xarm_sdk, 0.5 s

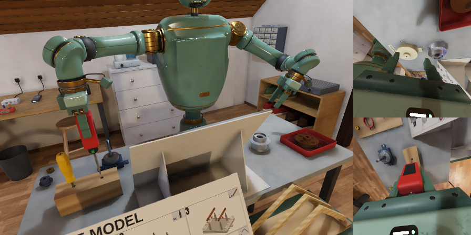R 461 -562 251, 0 0 -100, 100 -1 0, 42. L 406 219 159, -23 -41 -88, 87 -49 1, 65. Base. Camera 1035 -496 516, -85 31 -43, 38 92 -6
right.set_servo_cartesian([460.7, -562.3, 251.0, -179.9, -0.2, 89.3])
right.set_gripper_position(323)
left.set_servo_cartesian([405.5, 218.9, 158.8, 179.5, 28.1, 60.1])
left.set_gripper_position(500)
base.move(0.0, 0.0, 0.0)

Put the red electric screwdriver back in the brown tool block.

right.set_servo_cartesian([460.3, -561.2, 242.2, -179.9, -0.2, 89.3])
right.set_gripper_position(246)
left.set_servo_cartesian([405.3, 219.4, 159.0, 179.4, 28.2, 60.1])
base.move(-0.1, 0.0, 0.0)
